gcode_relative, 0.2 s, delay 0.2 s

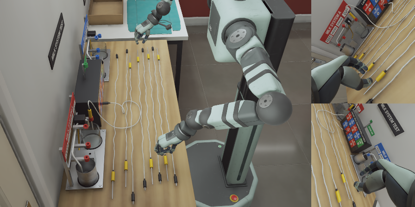R 409 -306 146, 19 -5 -98, 89 43 15, 11, tips 12 22 104, 13 56 105, 6 36 62, -9 34 56. L 336 347 75, -1 1 -100, -100 1 1, 21, tips 13 -22 104, 20 -57 105, 5 -56 105, -9 -33 55. Base. Camera 437 1112 1039, -6 -73 -68, -100 7 1

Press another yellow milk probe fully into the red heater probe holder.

T1 G91 G1 X-16.2 Y-40.9 Z-14.3 A-3.8 B1.4 C-6.0 S11.1
T2 G91 G1 X0.0 Y0.0 Z0.0 A0.0 B0.0 C0.0 S22.0
